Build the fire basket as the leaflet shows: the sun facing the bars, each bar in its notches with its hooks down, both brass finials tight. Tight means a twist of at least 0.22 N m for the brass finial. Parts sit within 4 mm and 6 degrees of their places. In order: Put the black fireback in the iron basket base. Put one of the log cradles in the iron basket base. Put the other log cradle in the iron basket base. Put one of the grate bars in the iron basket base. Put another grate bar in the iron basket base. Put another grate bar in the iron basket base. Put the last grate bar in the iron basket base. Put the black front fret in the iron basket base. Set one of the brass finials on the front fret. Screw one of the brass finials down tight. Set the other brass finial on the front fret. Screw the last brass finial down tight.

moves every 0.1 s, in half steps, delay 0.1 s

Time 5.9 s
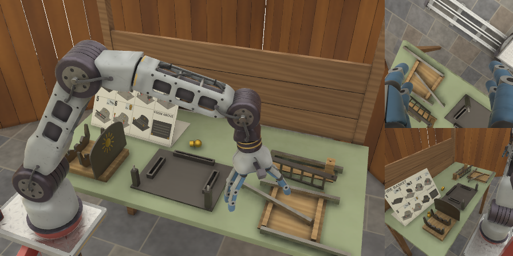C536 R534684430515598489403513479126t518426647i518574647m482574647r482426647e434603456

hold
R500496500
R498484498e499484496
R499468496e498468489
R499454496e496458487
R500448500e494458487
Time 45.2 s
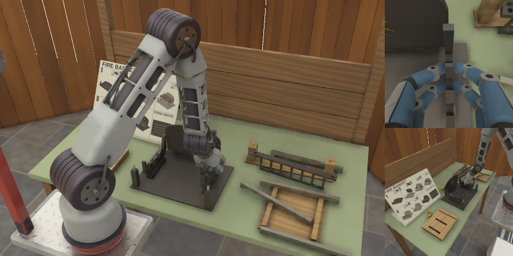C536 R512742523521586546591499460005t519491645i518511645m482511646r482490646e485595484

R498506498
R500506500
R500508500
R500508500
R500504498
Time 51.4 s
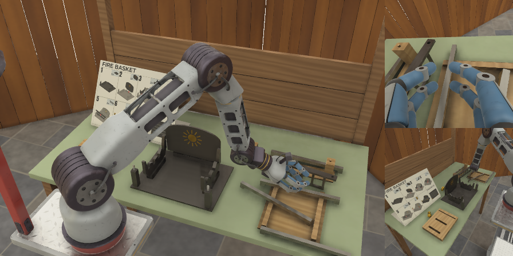C536 R587743497583555492480515403020t519472646i518508647m482508646r482473646e506620484

R506538499
R504526499
R502512500r500500501
hold
hold
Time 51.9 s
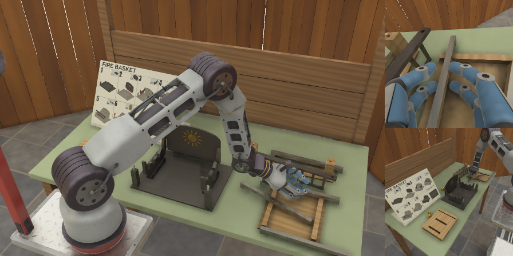C536 R588751497583555491480515403020t519472646i518508647m482508646r482472646e509627485

hold
Rm500488493r500510501
Rm500483491r500518495
Rm500484491r500518495
Rm500484490r500518494
Rr500518494
hold
Rm500485491
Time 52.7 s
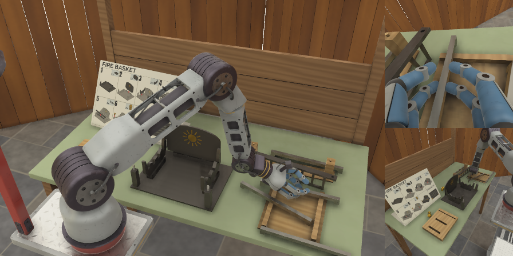C536 R588751497583555492480515403020t519472646i518508647m482501642r482477647e509627485

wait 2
R500480500
R500456500
R495424503
R487404506
R469388513
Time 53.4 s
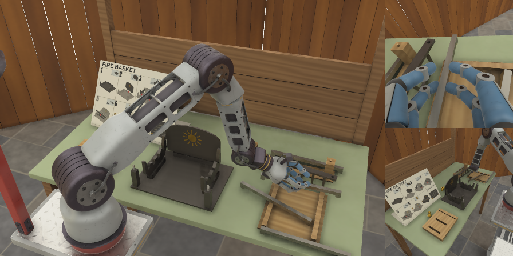C536 R587740497583555492481514403020t519472646i518508647m482501642r482477647e506620484

R452386520
R430398530
R412416537
R396436544500502502500
R388452549
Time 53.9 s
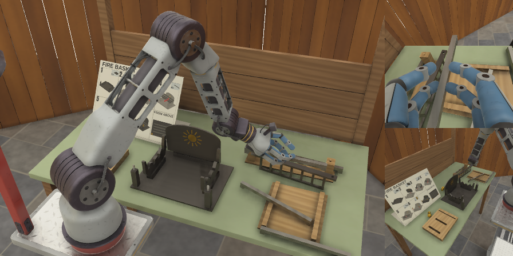C536 R570714504583555492481515403020t519472646i518508647m482501642r482477647e488597482

R383468550
R381480550
R379490551
R379496553
R379500551500502500500
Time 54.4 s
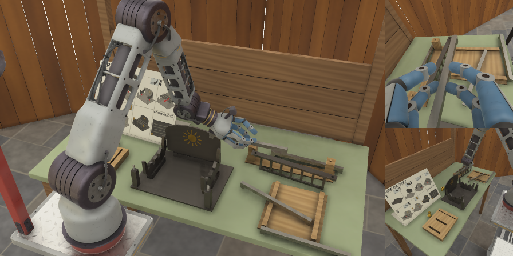C536 R539708517583556491480514403020t519472646i518508647m482501642r482477647e467587489

R379500551
R381506550
R388514547
R396526544500502502500
R405536542
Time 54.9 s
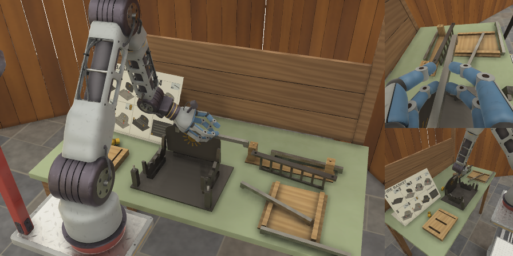C536 R509710530583555491479514403020t519472646i518508647m482501642r482477647e447587500

R419552534
R434562529
R454570520
R471570513
R485560505
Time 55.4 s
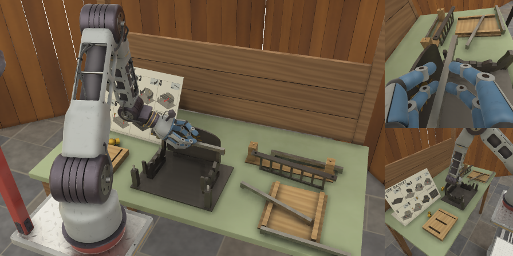C536 R491725537582556490478514403020t519472646i518508647m482501642r482477647e436599513

R493542503
R498520500
hold
hold
hold
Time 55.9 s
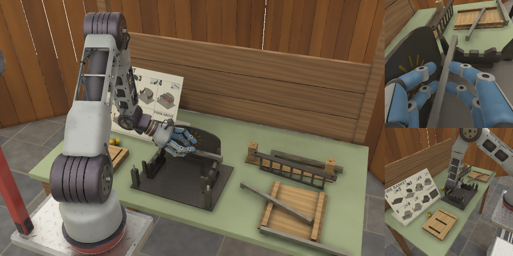C536 R490733538582556490478514403020t519472646i518508647m482501642r482477647e435607520

hold
R500502502
R502508502502498500500
R502510502
R502510502502498500500
R500510502502498500500
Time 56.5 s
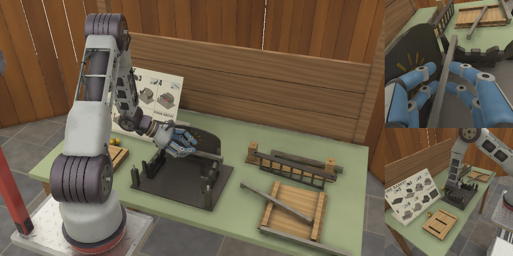C536 R490735538582556491479515403020t519472646i518508647m482501642r482477647e435608520

R500510502
R500510502
R500510502
R500510500
R500510500
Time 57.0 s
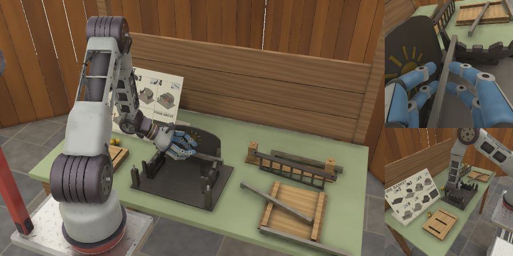C536 R490738539582556492480515403020t519472646i518508647m482501642r482477647e436610522

R498510500
R498508500
R500504500
R500502500
R500498500
hold
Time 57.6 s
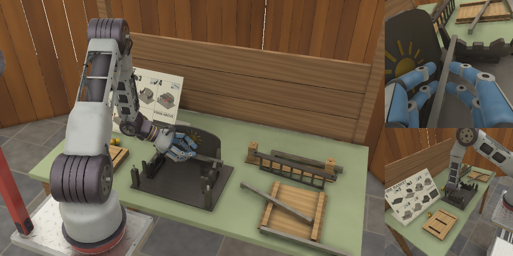C536 R490740539582556492480515403020t519472646i518508647m482501642r482477647e436612523

hold
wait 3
Rm500508505r500494500
Rm500511506r500491500
Rm500513506r500489500
R500502500m500511505r500494500
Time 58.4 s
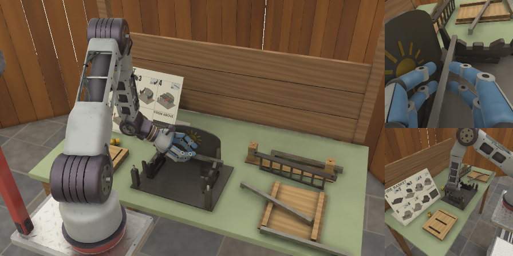C536 R490740539582556492480515403020t519472646i518508647m482507646r482471647e436612523

Rm500501501r500501500
Rm500496499r500504499
Rr500505499
Rm500496498
hold
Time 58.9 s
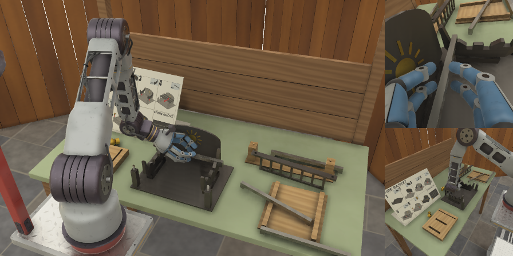C536 R490740539582556492480515403020t519472646i518508647m482509647r482472647e436612523

hold
R500480500
R500456500
R500426498
R502404500
R510384500
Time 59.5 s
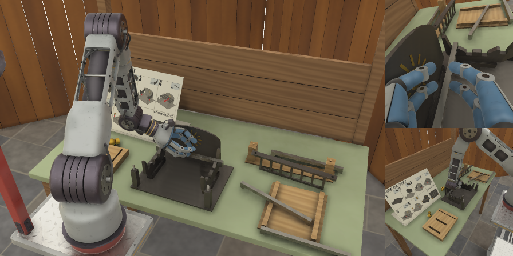C536 R490734539582556492480515403020t519472646i518508647m482508647r482472646e435605518

R524380502
R557392500
R591416500
R616446501498502500500
R626468502
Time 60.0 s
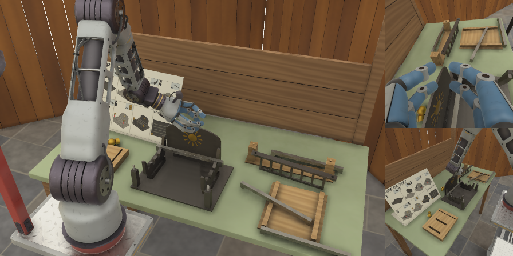C536 R502703539582557492480515403020t519472646i518508647m482508647r482472646e440585499

R631486503
R632496502
R631500503
R631502503500502500500
R631502503
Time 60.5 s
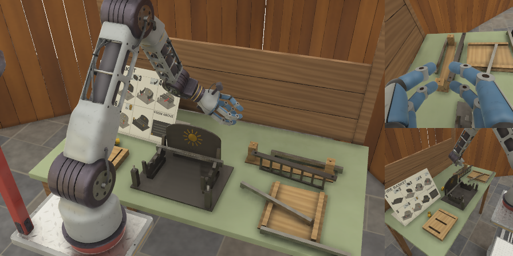C536 R536699540582557491479514403020t519472646i518508647m482508647r482472646e458588495

R632502502
R632502502500500498500
R631506503
R627514505
R621522504500500498500
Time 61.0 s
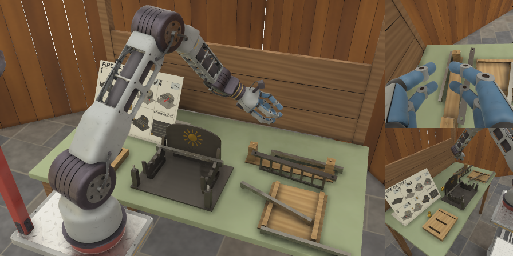C536 R571699540582557489477514404020t519472646i518508647m482508647r482472646e477598495

R611540504
R599556504
R579576504500500500500
R555592502
R528602503
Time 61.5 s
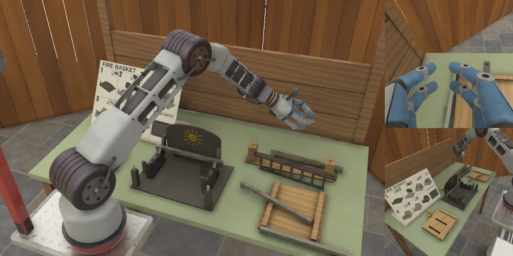C536 R599710540582557488477513404020t519472646i518508647m482508647r482472646e494617497

R509604504
R502602502
R500594500
R498572500
R498546502
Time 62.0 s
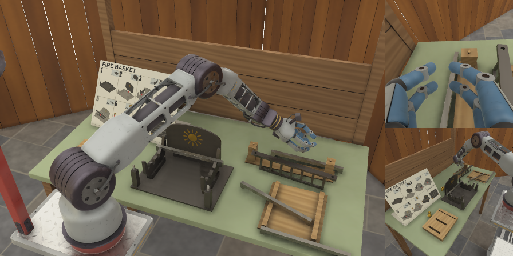C536 R603736540582557488477513404020t519472646i518508647m482508647r482472646e500637501

R500522502
hold
hold
hold
R500514498
R502528498500500498500
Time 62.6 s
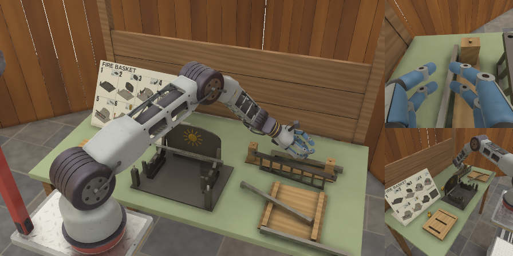C536 R603743541582556488477514404020t519472646i518508647m482508647r482472646e501642502

R506540499
R506542499
R507538497
R504528499500502498500
hold
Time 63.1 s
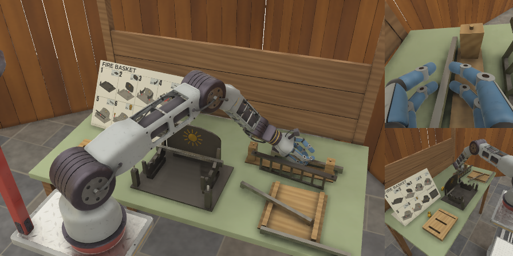C536 R604751540582556488477514404020t519472646i518508647m482508647r482472646e503650503

hold
Rm500502501
Rm500503502
Rm500502501r500510500
Rm500501501r500516497
Rm500490494r500518495
Rm500488493r500517494
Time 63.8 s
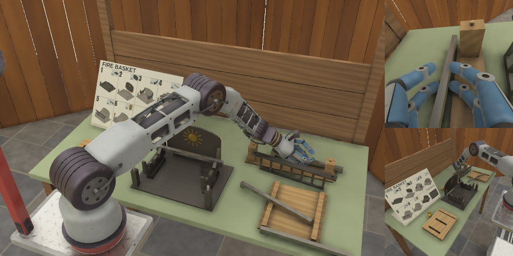C536 R605753540583555488476514404020t519472646i518508647m482507646r482478647e503652503

Rr500517493
hold
Rm500489495
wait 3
R498484500
R498460500
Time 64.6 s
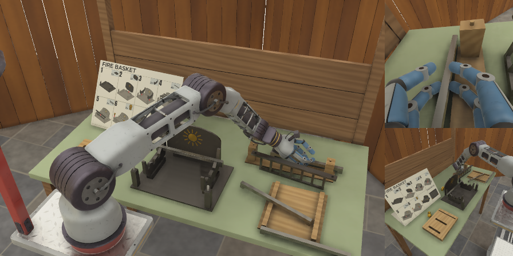C536 R605753540583555488476514404020t519472646i518508647m482507645r482481645e503652503

R502426500
R502400500
R500380500
R496372501
R484372499
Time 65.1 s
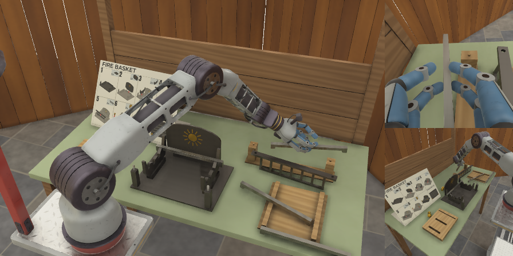C536 R605731540583555488476514404020t519472646i518508647m482510647r482485644e501636501

R466378498
R438392495500500502500
R412412492
R392436491
R382456491500500500500
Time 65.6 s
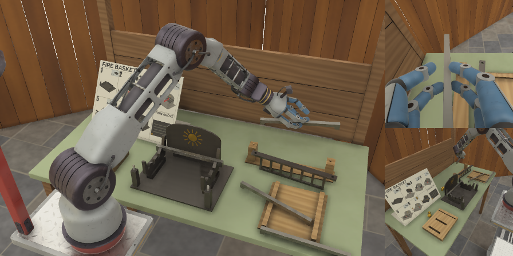C536 R589703539582555488477514404020t519472646i518508647m482510647r482485644e489609495

R374474489
R372486489
R372496489500500502500
R372500489
R370500489
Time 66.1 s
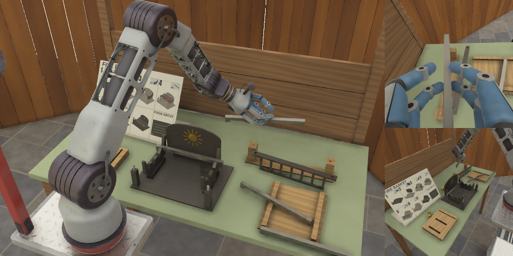C536 R560698536583555489478514404020t519472646i518508647m482510647r482485644e470592493

R370500491
R370500491500500502500
R372500489
R372502489
R374506489500500500500
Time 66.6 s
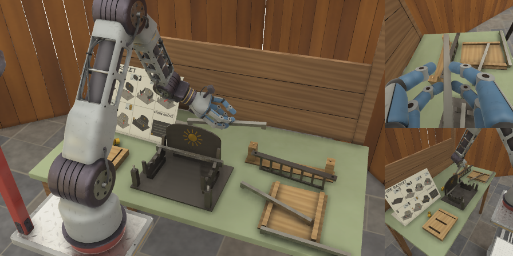C536 R522698533582556490478514403020t519472646i518508647m482510647r482485644e452583493

R382512491
R390522490500500502500
R404540493
R418554493
R440568495
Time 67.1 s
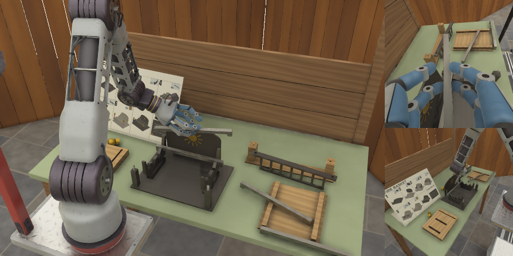C536 R494704530582556490479514403020t519472646i518508647m482510647r482485644e436582496

R460574497
R482578499
R492576501
R498574500
R498570500500498500500
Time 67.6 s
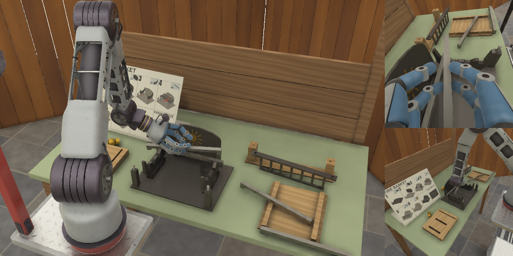C536 R486724530582556490479514403020t519472646i518508647m482510647r482485644e432596511

R500556500
R498540500
R498520500
hold
hold
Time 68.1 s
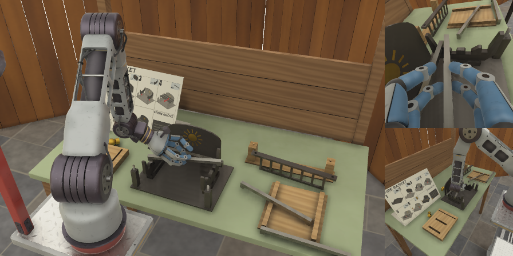C536 R486735530582556490479514403020t519472646i518508647m482510647r482485644e433607520

hold
R497500493495508503500
R493500484489516506500
R490500478484522509500
R488500476482526511500
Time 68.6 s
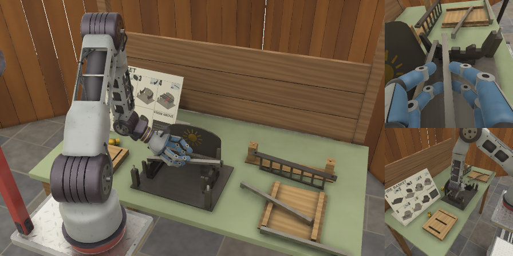C536 R485736527580557481472508404020t519472646i518508647m482510647r482485644e433607520

R489502480484524509500
R492502486489516506500
R497500491493508503500
R498498498
hold
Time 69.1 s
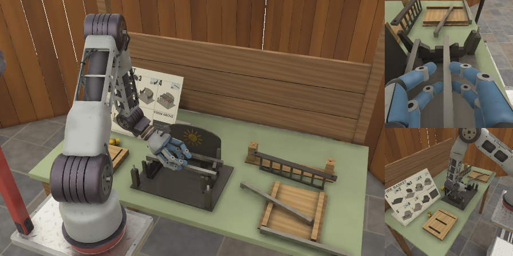C536 R483736523572559464458496409020t519472646i518508647m482510647r482485644e435608521

hold
R500500500
R500504500
R498508502500502500500
R498508502498502500500
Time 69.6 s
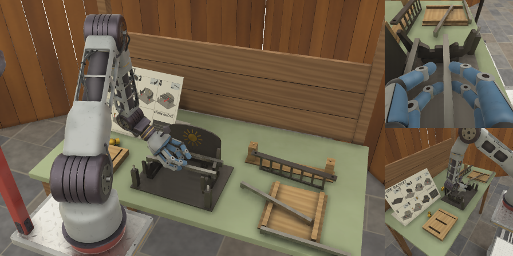C536 R483737523572559464458496409020t519472646i518508647m482510647r482485644e435609521

R498508502498502500500
R500510500
R500510500
R500510500
R498510500
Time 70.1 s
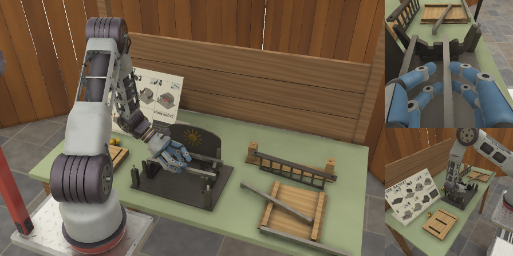C536 R483740523572558462456495410020t519472646i518508647m482510647r482485644e435612523

R500510500
R500510500
R500508500
R500498500
hold
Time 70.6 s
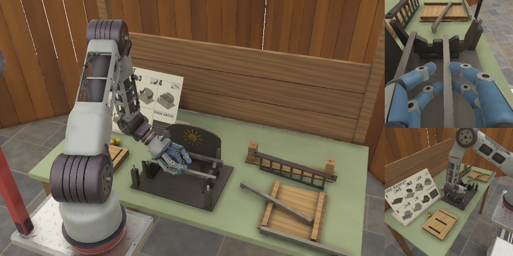C536 R483742523572558462456495410020t519472646i518508647m482510647r482485644e435614524

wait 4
Rm500491496r500508497
R498500500m500503500r500491499
Rm500504500r500492498
Rm500505500r500492498
Rm500503500r500489500
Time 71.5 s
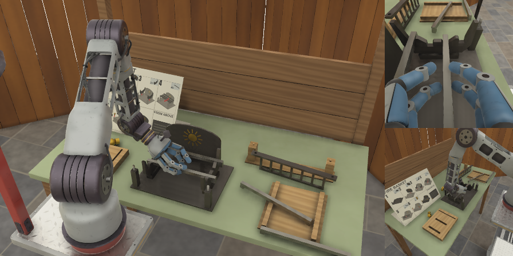C536 R483742523572558462456495410020t519472646i518508647m482512647r482479642e435614524

Rm500501500r500493503
Rm500499500r500497503
Rr500500503
Rr500501502
hold
hold
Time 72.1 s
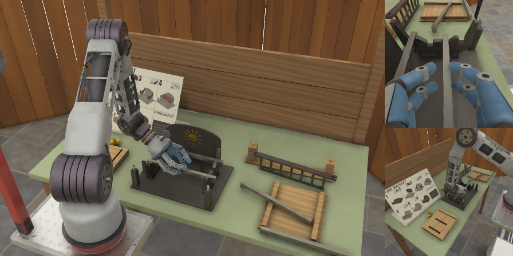C536 R483742523572558462456495410020t519472646i518508647m482514647r482472645e435614524

R498502498504492499500
R497502493511484494500
R496500487518476491500
R494500487520472489500
R494500489518476491500
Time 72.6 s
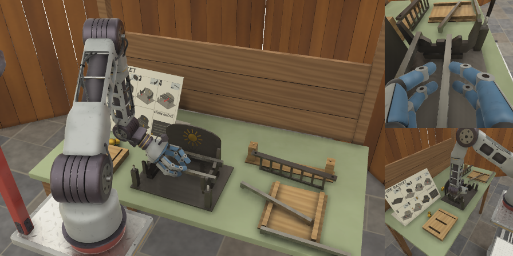C536 R482742522578558477469505405020t519472646i518508647m482513647r482472646e433613524

R497502493511484494500
R499500496507492497500
hold
hold
hold
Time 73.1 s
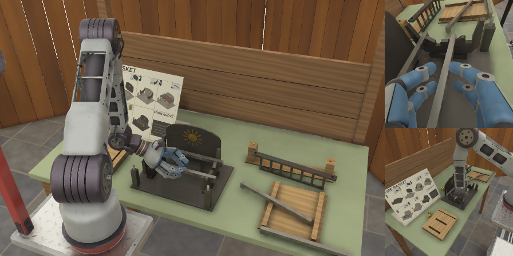C536 R482742521582556490479514403020t519472646i518508647m482513647r482472646e430613524

Rm500484493r500508502
Rm500483492r500518495
Rm500483492
Rm500484490r500518494
Rr500517494
hold
Rr500518494
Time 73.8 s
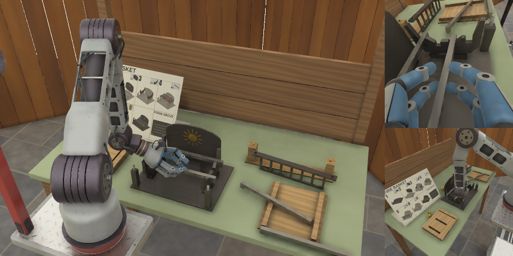C536 R482742521582556490479514403020t519472646i518508647m482501641r482477647e430613524

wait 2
R498482500
R499464504
R508464522
R519476542
R520486546
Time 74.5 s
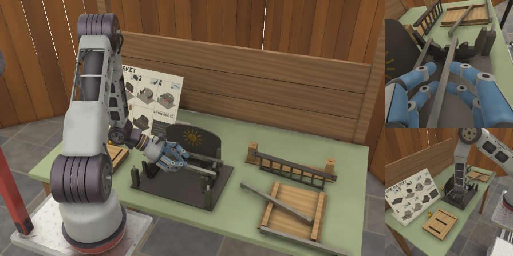C536 R483737524582556490479514403020t519472646i518508647m482501641r482477647e430608521

R516490535
R509496520
hold
hold
hold
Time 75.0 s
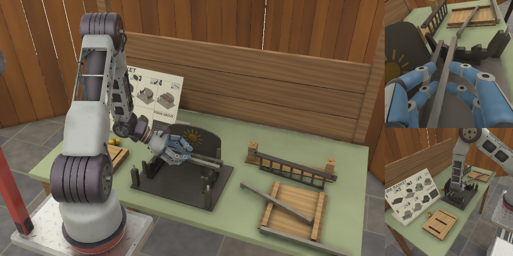C536 R486736530582556490479514403020t519472646i518508647m482501641r482477647e433607520

hold
R500504502500500498500
R498508502499498496500
R498510502497498495500
R498510500
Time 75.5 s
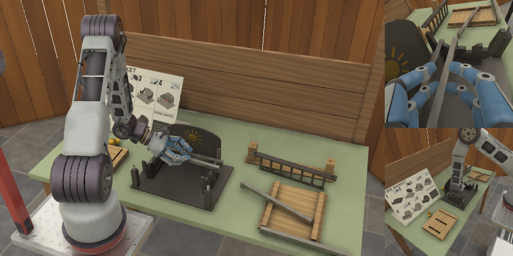C536 R486737530583554490480513403020t519472646i518508647m482501641r482477647e432609521

R500510500498500498500
R500510500
R500510500
R500510500
R500510500
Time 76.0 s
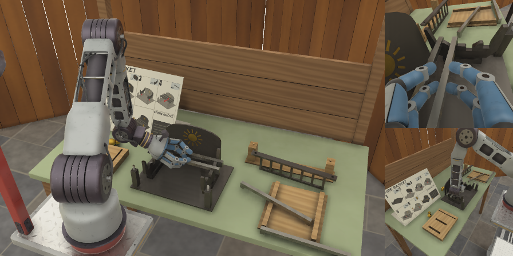C536 R486740530584553489480512403020t519472646i518508647m482501641r482477647e432613524

R498510500
R498510500
R500508500
R500504500
R500498500
hold
